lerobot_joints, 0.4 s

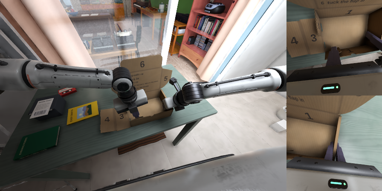R joints 96 57 -121 128 49 -60 79, 446 -221 819, 44 5 -90, 12 -99 1, 11. L joints 97 12 -106 101 93 -66 94, 393 -36 853, 2 -14 -99, 11 -98 14, 0. Torso joints 332. Base. Head -12 49. Camera 145 -16 1299, 65 -14 -75, -21 -98 0
{"right_j1.pos": 96.4, "right_j2.pos": 56.9, "right_j3.pos": -120.8, "right_j4.pos": 128.0, "right_j5.pos": 48.6, "right_j6.pos": -60.1, "right_j7.pos": 78.6, "right_grip.pos": 8, "left_j1.pos": 96.9, "left_j2.pos": 12.2, "left_j3.pos": -106.2, "left_j4.pos": 101.2, "left_j5.pos": 93.0, "left_j6.pos": -66.2, "left_j7.pos": 94.4, "left_grip.pos": 0, "t1.pos": 331.9, "forward.pos": 0.0, "left.pos": 0.0, "turn_left.pos": 0.0, "pan.pos": -12.0, "tilt.pos": 48.6}

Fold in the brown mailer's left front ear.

{"right_j1.pos": 95.8, "right_j2.pos": 56.5, "right_j3.pos": -121.3, "right_j4.pos": 126.9, "right_j5.pos": 49.6, "right_j6.pos": -59.3, "right_j7.pos": 77.8, "right_grip.pos": 11, "left_j1.pos": 100.6, "left_j2.pos": 23.8, "left_j3.pos": -109.5, "left_j4.pos": 106.9, "left_j5.pos": 93.1, "left_j6.pos": -67.2, "left_j7.pos": 87.7, "left_grip.pos": 0, "t1.pos": 329.6, "forward.pos": 0.0, "left.pos": 0.1, "turn_left.pos": 0.0, "pan.pos": -12.1, "tilt.pos": 48.6}
